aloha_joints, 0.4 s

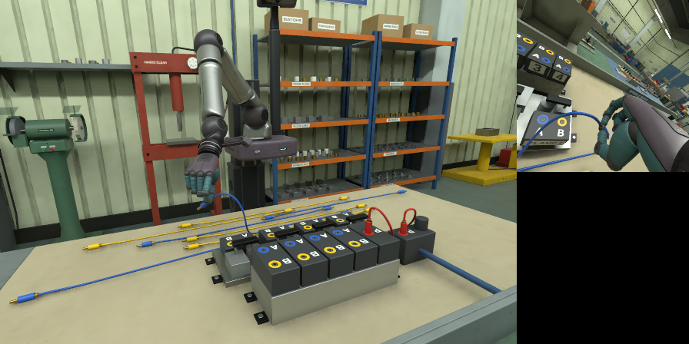R joints 61 44 30 106 18 -16 -41, 539 -322 963, 19 -12 -97, 87 -44 23, 2, tips 17 35 106, 20 58 108, 7 45 62, -10 44 55, -22 42 50. Torso joints 745. Base. Camera 1193 -436 1212, -90 35 -25, 37 93 -3
[1.068, 0.769, 0.517, 1.847, 0.314, -0.278, -0.722, 0.02, 0.017, 0.035, 0.106, 0.020, 0.058, 0.108, 0.007, 0.045, 0.062, -0.010, 0.044, 0.055, -0.022, 0.042, 0.050, 0.745, 0.000, 0.000, 0.000]

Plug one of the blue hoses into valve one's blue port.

[0.929, 0.743, 0.600, 1.873, 0.580, -0.372, -0.528, 0.00, 0.019, 0.048, 0.098, 0.021, 0.042, 0.098, 0.007, 0.045, 0.061, -0.011, 0.044, 0.055, -0.022, 0.042, 0.050, 0.744, 0.000, 0.000, 0.000]
